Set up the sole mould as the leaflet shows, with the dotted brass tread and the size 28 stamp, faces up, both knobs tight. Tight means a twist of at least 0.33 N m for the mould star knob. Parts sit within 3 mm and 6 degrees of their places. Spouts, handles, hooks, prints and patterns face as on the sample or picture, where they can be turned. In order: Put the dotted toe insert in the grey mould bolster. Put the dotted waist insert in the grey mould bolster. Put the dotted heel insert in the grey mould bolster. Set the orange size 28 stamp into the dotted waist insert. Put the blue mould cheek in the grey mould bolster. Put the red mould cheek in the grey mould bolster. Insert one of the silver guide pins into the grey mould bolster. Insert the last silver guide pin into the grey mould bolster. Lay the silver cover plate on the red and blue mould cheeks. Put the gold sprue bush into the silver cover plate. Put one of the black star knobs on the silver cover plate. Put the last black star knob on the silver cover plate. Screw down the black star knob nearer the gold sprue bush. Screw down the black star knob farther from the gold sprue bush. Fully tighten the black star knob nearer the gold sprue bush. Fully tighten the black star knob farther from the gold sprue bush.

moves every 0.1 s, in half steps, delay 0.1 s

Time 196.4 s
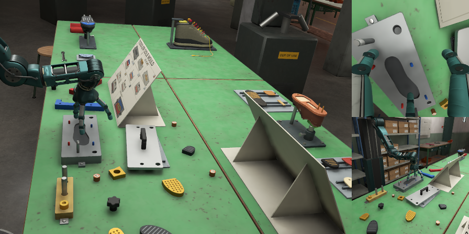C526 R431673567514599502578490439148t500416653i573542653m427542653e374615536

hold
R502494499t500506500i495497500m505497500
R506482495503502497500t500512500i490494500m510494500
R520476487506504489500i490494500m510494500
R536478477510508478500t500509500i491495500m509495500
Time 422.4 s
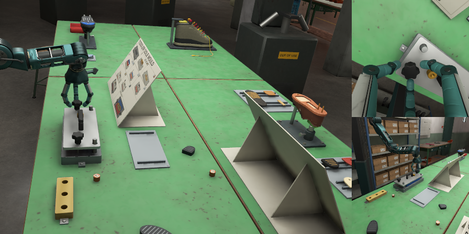C526 R414662586500600499541499409049t500467652i529517652m471516652e359604544

R499500503500392500500t500505500i496498500m504498500
R501500502500402500500t500505500
R498500501501436502500t500505500i496498500m504498500
Rt500505500i496498500m504498500
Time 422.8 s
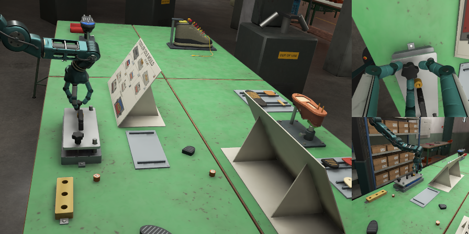C526 R414662587501600500592499460041t500472652i526515652m475515652e371589551

Rt500505500i496498500m504498500
Rt500501500i496498500m500500501
Rt500499500i496498500m499500500
R502500499500504500500t500505498i495497498m506497498
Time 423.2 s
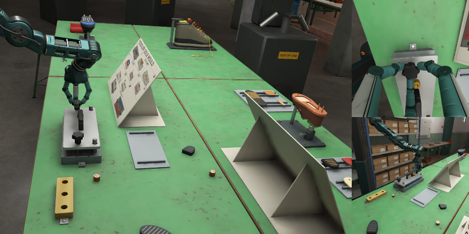C526 R414662587500600500593500464036t500474653i522513653m476514653e373586553

R502502499500536500500t500513495i487493494m515491493
R500502500500572500500t500516494i484491492m518490492
R499500498499596498500t500517493i482490491m519489491
R499500498500608500500t500518492i480488489m522488489
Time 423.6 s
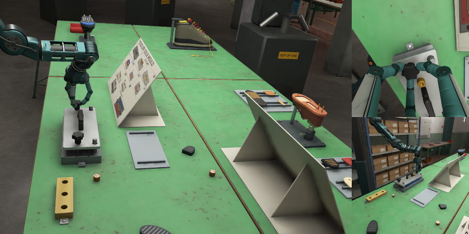C526 R414662587500600500576500435032t500476652i521512652m478513652e369593550

R499500498500612500500t500519491i479488488m522487488
R499498498500612500500t500521490i476486486m525486486
R497498499500612500500t500522489i475486485m526485485
R497498499502612499500t500521490i476486486m525486486
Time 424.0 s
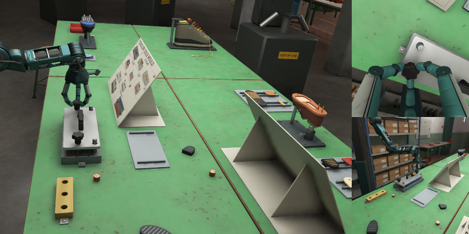C526 R414662587499600499504499400031t500476652i520512652m478513652e356606543

R497498499501612497500t500510496i488493495m512493495
R497498499499612498500t500499500i500500501m500500501
R498498501499584498500t500499500i501501500m499501500
R499498503499538498500t500499500i501501500m499501500
